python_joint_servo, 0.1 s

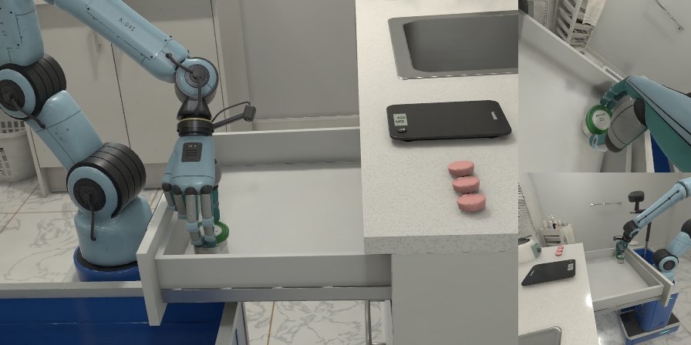R joints 105 -35 26 136 -47 53 106, 66 -243 62, 0 0 -100, -100 2 0, 67, tips 18 12 148, 29 97 149, 8 97 149, -12 49 71, -25 48 64. Camera -1082 -517 724, 89 14 -43, 11 -99 -9
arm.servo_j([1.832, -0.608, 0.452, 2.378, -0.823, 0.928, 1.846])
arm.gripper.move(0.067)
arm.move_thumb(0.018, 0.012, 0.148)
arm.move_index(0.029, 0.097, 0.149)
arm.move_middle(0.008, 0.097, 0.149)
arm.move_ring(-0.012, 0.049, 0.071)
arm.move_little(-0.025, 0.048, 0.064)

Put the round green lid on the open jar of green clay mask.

arm.servo_j([1.832, -0.611, 0.451, 2.379, -0.823, 0.930, 1.845])
arm.gripper.move(0.052)
arm.move_thumb(0.018, 0.018, 0.148)
arm.move_index(0.028, 0.094, 0.149)
arm.move_middle(0.008, 0.094, 0.148)
